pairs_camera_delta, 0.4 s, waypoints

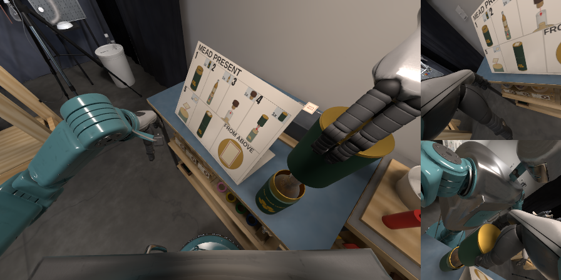R 180 -6 195, 0 58 81, -83 45 -32, 69, tips 15 7 125, 21 90 126, 4 91 125. L -166 0 461, 0 58 81, 2 81 -58, 96, tips 15 12 123, 21 -106 124, 4 -106 125. Base. Camera 499, 0 -58 -81

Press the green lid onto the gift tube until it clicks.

R: position x=+3 y=+14 z=+19 rotation rx=-0.1 ry=-0.4 rz=+0.3 grip=-15 thumb thumb_x=+2 thumb_y=+28 thumb_z=-3 index index_x=-1 index_y=-19 index_z=+0 middle middle_x=+0 middle_y=-7 middle_z=-1 | L: position x=+0 y=+0 z=+0 | base forward=+0 left=+0 turn_left=+0.0
